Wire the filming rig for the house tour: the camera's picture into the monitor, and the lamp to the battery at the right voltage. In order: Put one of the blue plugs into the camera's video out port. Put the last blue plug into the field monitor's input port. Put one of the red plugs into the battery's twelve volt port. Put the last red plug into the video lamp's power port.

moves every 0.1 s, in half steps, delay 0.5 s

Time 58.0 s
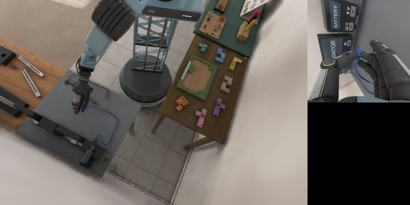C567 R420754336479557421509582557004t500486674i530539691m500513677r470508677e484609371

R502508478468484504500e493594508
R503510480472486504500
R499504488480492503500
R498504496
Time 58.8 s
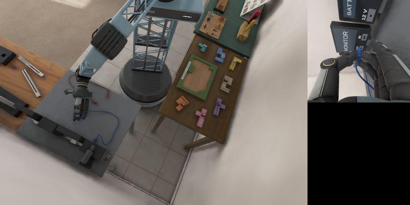C567 R422756325498515401496599516004t500486674i530539691m500513677r470508676e476642374

Ri500500499
Ri500496499
Ri500492499
Ri500492499
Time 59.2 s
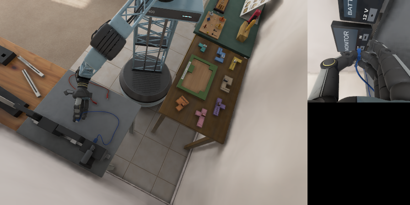C567 R422756325499513401496599513004t500486674i530539691m500513677r470508676e475645375

Ri500493499
Ri500494499
Ri500495498
hold
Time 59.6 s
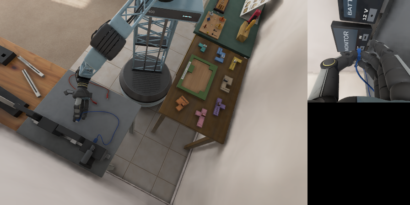C567 R422756325499513401496599514004t500486674i530540690m500513677r470508676e475645375

hold
Ri500498498
Ri500494498
Ri500493498
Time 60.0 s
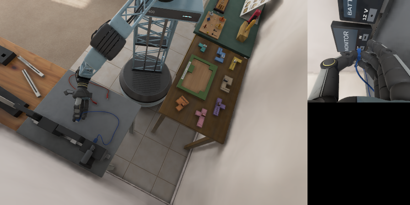C567 R422756325499513401496599514004t500486674i530530689m500513677r470508676e475645375

Ri500493497
Ri500494497
Ri500495497
Ri500495497
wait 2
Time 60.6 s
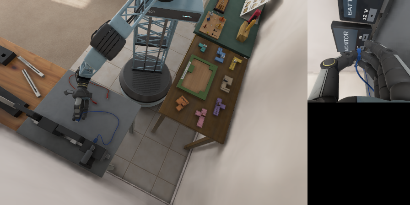C567 R422756325499513401496599514004t500486674i530522685m500513677r470508676e475645375

R498502496
R497508490
R488522473502498498500
R481534457
R477532452502498498500
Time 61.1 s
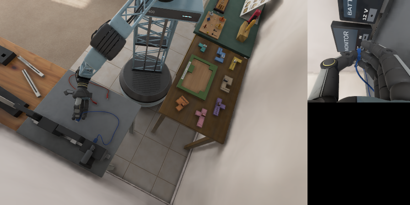C567 R422756325499513401496599514004t500486674i530514681m500513677r470508677e475645375

R483524459502500498500
R490512475502500498500
R495504488
hold
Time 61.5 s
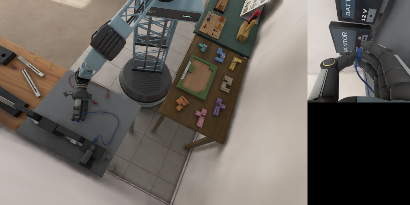C567 R421757324499513401496599513004t500486674i530514680m500513677r470508677e474646375

R500500500
hold
hold
R500500498
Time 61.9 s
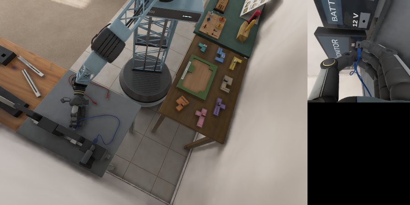C567 R417763315501515401497599515004t500486674i530514680m500513677r470508676e474652377

R498500496500500502500
R497500492
R495502492502500502500
R495500490
R495500490
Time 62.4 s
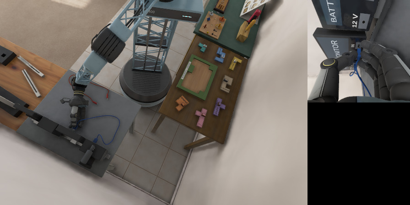C567 R417763314501515401497599515004t500486674i530514680m500513677r470508676e474652377

R497500490
R500500500i500495497
Ri500494497
Ri500494496
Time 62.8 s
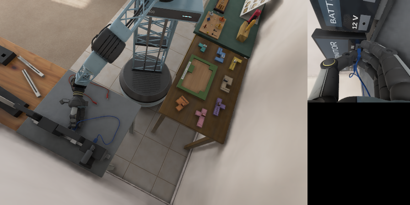C567 R416764313500516401496599516004t500486674i530514680m500513677r470508677e474652377

Ri500497498
Ri500500499
hold
hold
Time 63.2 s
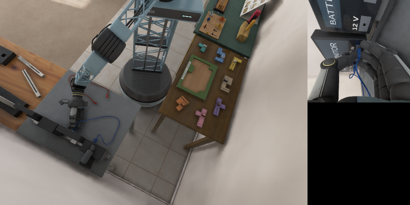C567 R416764312500516401496599516004t500486674i530511679m500513677r470508676e474652376

R500500498
R498500496
R497500492
R495500490
R495500490
hold
Ri500501502
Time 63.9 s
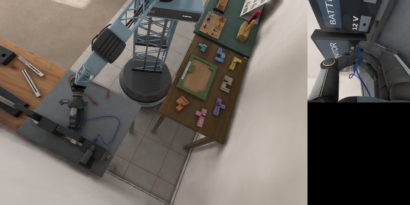C567 R416764312500516401496599516004t500486674i530508676m500513677r470508676e474652376

Ri500502502
Ri500502503
R497498488500504500500i500503503
R497500484500510500500i500504503
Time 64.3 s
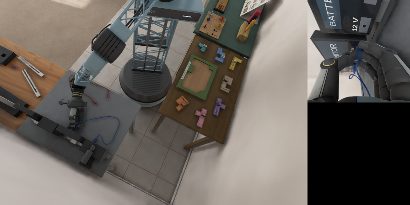C567 R415764312501516401496599516004t500486674i530508676m500513677r470508676e474653377

R495500480498514502500i500505503
R494502478498516502500
R492502473498516500500
R490502471498516500500
R492502471498512500500
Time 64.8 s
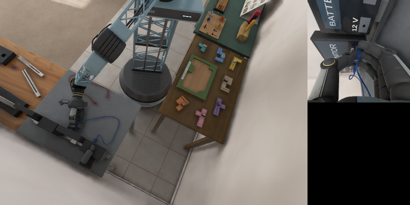C567 R415764312498516401497599516004t500486674i530507677m500513677r470508676e474652376

R492502473498508500500
Ri500503501
Ri500504501
Ri500506501
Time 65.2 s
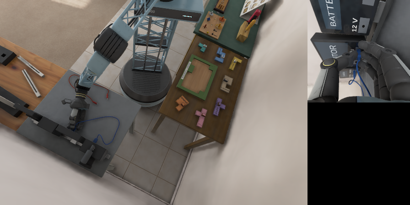C567 R415764311487516402498599517004t500486674i530507676m500513677r470508676e476650375

R491500479i500507502
R495500486i500508503
R498500496i500506503
R502502502
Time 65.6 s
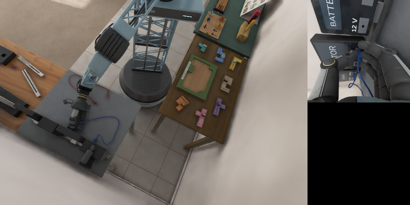C567 R415764310483517403499598518003t500487673i530507676m500514677r470508676e478648373

R504502506
R504502506
Ri500492497
Ri500487495
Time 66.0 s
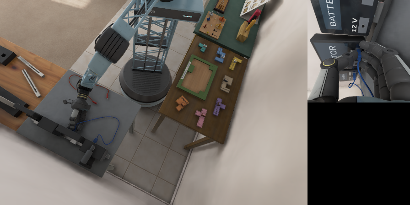C567 R415764310483517403499598518003t500487673i530510676m500514677r470508676e478648373

hold
Ri500498499
Rt500487499i500504502m500507500r500510502
Rt500490497
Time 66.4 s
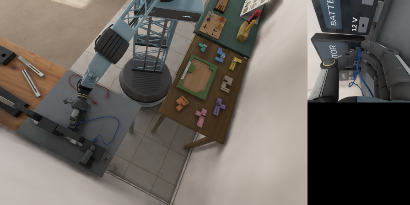C567 R416764311483516403498599517004t500486674i530514679m500514678r470508676e478648373

Rt500491496i500504502m500507499r500510501
Rt500487499m500507499r500509501
Rt500491502m500507499r500509500
Rt500494503m500506500r500509501
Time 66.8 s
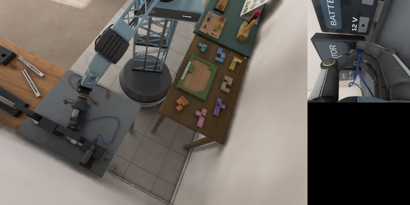C567 R416764311483516403498599517004t500486674i530503675m500514678r470508677e478648373

hold
hold
hold
hold
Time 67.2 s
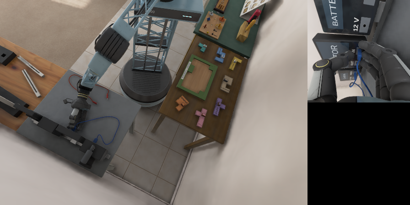C567 R416763311483516403499599517021t500474671i530508677m500518677r470516678e478648373

R501504510
R499498514
R496498530t500501500m500497501r500500501e483502509
R489500547498498502500m500493501r500496500
R474496562498498502500m500493501r500492500
R463486566500498504500t500499501m500498500r500496500
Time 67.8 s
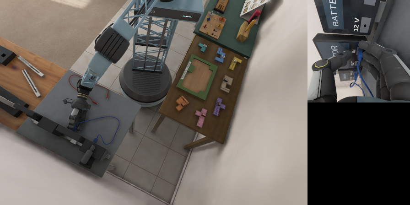C567 R416763310483517403499599517026t500470674i530508677m500519677r470518678e478647373

R468478550502500506500t500498502m500501500r500500499
R484484525m500503500r500502500
Rt500498501m500502500
Rr500502500
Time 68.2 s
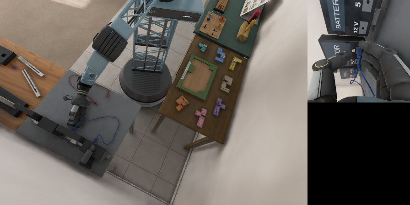C567 R415762316483516403499599517025t500470674i530508677m500519678r470520679e476647374

R498496502502500502500
R495488510504500506500e515494491
R495476514507500513500e536492478
R497462520511500521500e569494463
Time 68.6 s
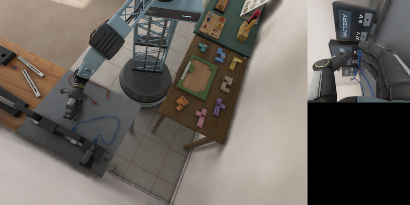C567 R409759326483517403496598518025t500469675i530508677m500517678r470517678e473645376

R499446520514500529500e596500452
R501438518516500533500e614506450
R501442514514502533500e611514458
R499454510510502525500e586518472
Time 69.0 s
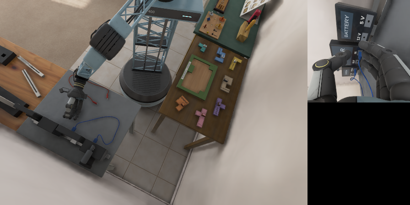C567 R408758327483518403493598519027t500468675i530508677m500518678r470519678e474645375

R499468508505502516500e551512485
R500484504e524506494
Re506502498
hold
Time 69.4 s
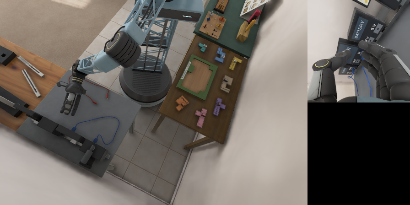C567 R408748331479524405475592529027t500468675i530508677m500518678r470519678e491644367

hold
hold
Rt500495502i500510504m500506502r500509503
Rt500479506i500531508m500525506r500538507
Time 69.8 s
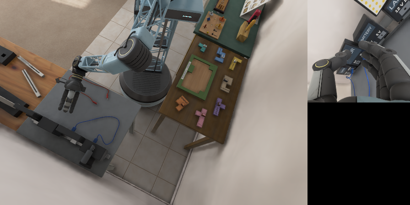C567 R408742332476526406466588533027t500468675i530508677m500518678r470519678e503647363

Rt500460506i500577502m500543506r500571499
Rt500451501i500598482m500558500r500582485
Rt500460496i500575479m500543496r500560480
Rt500475494m500531493
Rt500487495i500516489m500516495r500516489
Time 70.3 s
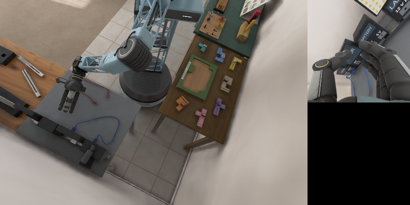C567 R408742332476525406466588533028t500467676i530510678m500519678r470520678e503647363

Rt500492497i500513490r500512491
Rt500495498m500502499r500511491
Rt500501499m500496500e508506499
R500500502500500498500t500506500i500501499m500492500r500504497e512514499
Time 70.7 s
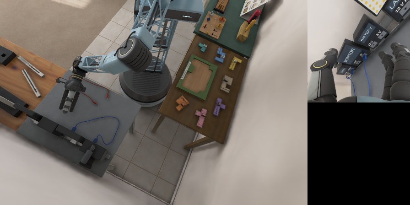C567 R408743332476525406466588533130t500422681i530603672m500575683r470603672e503647363

R504500504499502490500t500509500m500490500e518516497
R507498509497506482500t500510500m500490500
R509498511496510472500t500510499m500489499
R511496513494514466500t500508499m500489499
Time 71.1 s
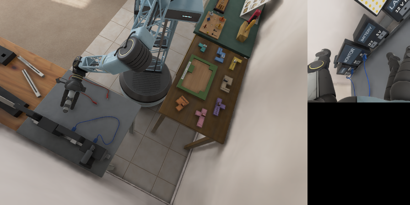C567 R408743332476525406466588533152t500410676i530622660m500590678r470619661e503647363

R513498515493514463500t500506500m500490500
R513498515493512461500t500506500m500490500
R513498515495512462500t500507500m500489500
R513498515495512462500t500508500m500489500
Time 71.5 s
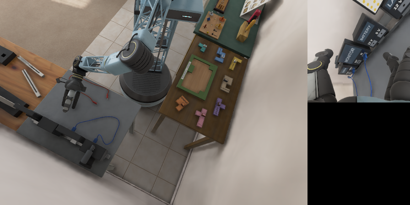C567 R408743333476526406470590533140t500416676i530623658m500580679r470625656e506649362

R515500517495512464500t500509500m500489500
R515500515495512464500t500509500m500489500e457448511
R513500515495514464500t500509500m500488496
R513498515493514463500t500509500m500488491
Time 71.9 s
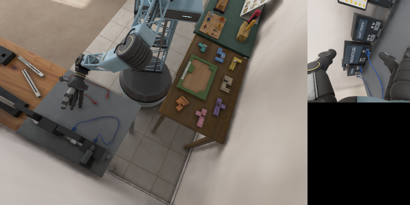C567 R411742336474528408499596529116t500426676i530623659m500566678r470625657e502641362

R517502515495512464500t500509500m500488486
R517500515495512464500t500509500m500490486
R513500515495514464500t500509499m500490491
R515502517493514463500t500510495m500490496
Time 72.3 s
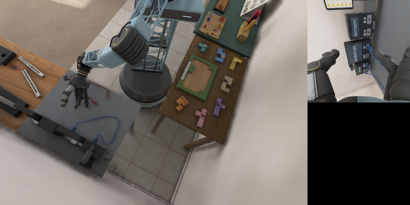C567 R414742339474531409526593524094t500435676i530623659m500552678r470625657e497632364

R515502515493514463500t500511490m500490499
R515504515495514464500t500511485m500494499e465466520
R517502515495514464500t500510486m500496500e464466522
R517502517493514463500t500510491e464470522
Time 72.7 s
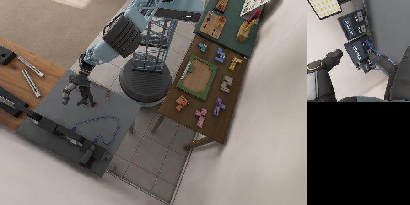C567 R417742341473533410548586517070t500444676i530623659m500537667r470625657e490624366

R517504515493514463500t500508496m500499500e471476518
R515504515495514464500t500507499
R515504515495514464500t500506500
R517502515495514464500t500503500
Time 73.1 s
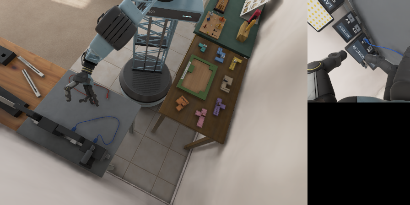C567 R420743345472536411572569506043t500459667i530623659m500525660r470625657e484618369

R517504515495514464500t500504499i500501499m500497498r500498501
R517506517493516463500t500501500i500502498m500500499r500501500
R517504515493516463500m500498500r500501500
R517504517495516464500t500502499i500500499m500496499r500498502
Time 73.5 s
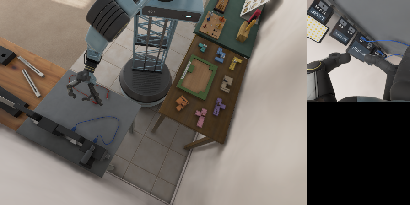C567 R423744348472539412587549494031t500469657i530623659m500524660r470625657e478612373

R517504515495516464500t500501500i500502498m500501501r500499501
R517506515494516466500i500504496r500501499
R517506513492516465500i500505496e464486530
R517506517494516466500i500505496
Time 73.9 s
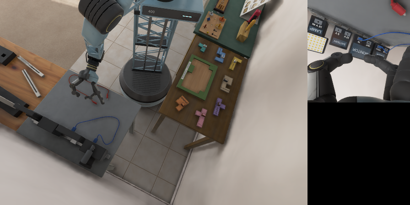C567 R426744351473541413595528484026t500473657i530622659m500522659r470623658e472608378

R517506517495516464500i500504496
R519506515495516464500i500501499r500502498
R517506515495516464500i500502498
R517506515494516466500
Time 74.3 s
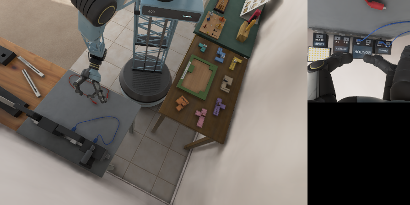C567 R430745354474544414595499470025t500474657i530620661m500522660r470621660e466605382

R515506515494518466500
R517508515494518466500
R517508515495518464500
R517508515495518464500
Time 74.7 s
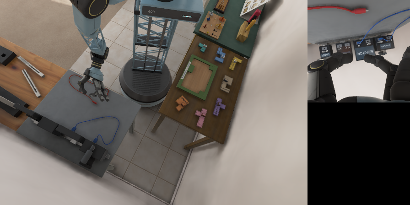C567 R434747357475547415588475460026t500474658i530623659m500523660r470624658e459602388

R517506515495518464500
R517506515494518466500
R517508515494518466500e463500542
R517510515494518466500e465502540
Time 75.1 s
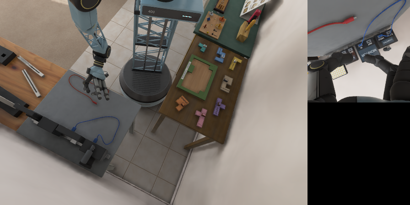C567 R437748360476549416573453451026t500474658i530623659m500523660r470623659e454601394

R515508515494518466500
R517508513494518466500
R517508513494520466500
R517508513495520464500
